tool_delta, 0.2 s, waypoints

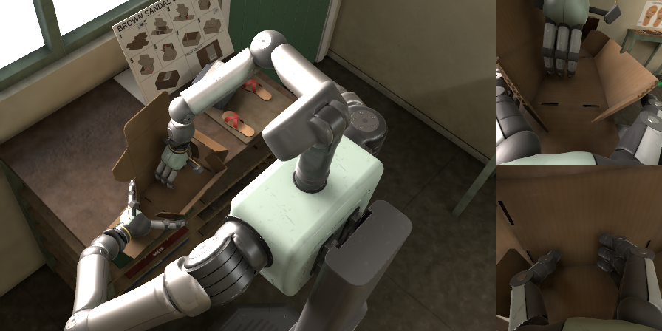R -107 1486 1014, -10 99 4, -58 -3 -82, 60, tips 0 -40 145, 23 38 146, 0 38 147, -23 38 146. L -140 1470 896, 57 20 80, 81 0 -59, 126, tips 0 100 127, 23 -101 129, 0 -100 130, -23 -99 131. Base. Camera 2348, 7 81 58, 100 -8 0

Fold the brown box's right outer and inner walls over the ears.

R504497511500500500499t500500501i500500502m500500500r500500500 L501497502500500500500t500497502i500500500m500505502r500505502
